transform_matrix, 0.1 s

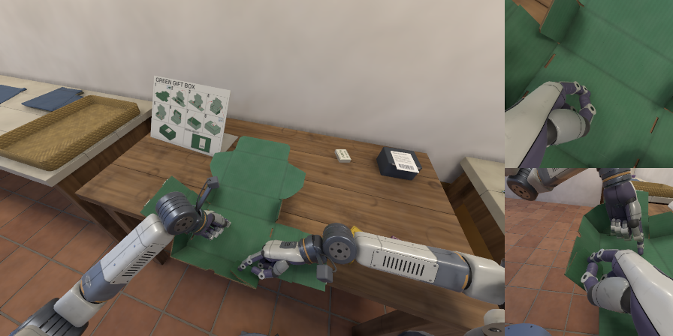R 283 -58 29, -35 44 -82, 61 78 16, 0, tips 33 77 94, 29 111 121, 6 40 64, -10 37 59, -22 38 55. L 415 19 44, -27 -66 -70, -75 -32 58, 0, tips 32 -78 94, 28 -108 122, 6 -41 64, -10 -37 59, -22 -37 55. Base. Head -7 45. Camera 126 -11 603, 71 -9 -70, -12 -99 0
right matrix: -0.712 0.606 -0.354 0.283 0.443 0.779 0.444 -0.058 0.545 0.159 -0.823 0.029; gripper: 0.000; thumb: 0.033 0.077 0.094; index: 0.029 0.111 0.121; middle: 0.006 0.040 0.064; ring: -0.010 0.037 0.059; little: -0.022 0.038 0.055
left matrix: 0.607 -0.749 -0.267 0.415 -0.681 -0.317 -0.660 0.019 0.409 0.582 -0.703 0.044; gripper: 0.000; thumb: 0.032 -0.078 0.094; index: 0.028 -0.108 0.122; middle: 0.006 -0.041 0.064; ring: -0.010 -0.037 0.059; little: -0.022 -0.037 0.055
base: 0.000 0.000 0.000
head: -0.125 0.781

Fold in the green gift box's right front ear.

right matrix: -0.658 0.647 -0.386 0.293 0.507 0.759 0.408 -0.060 0.557 0.073 -0.827 0.041; thumb: 0.033 0.078 0.094
left matrix: 0.637 -0.709 -0.303 0.415 -0.679 -0.330 -0.656 0.023 0.365 0.624 -0.691 0.030; index: 0.020 -0.133 0.108; ring: -0.010 -0.038 0.059; little: -0.021 -0.037 0.055
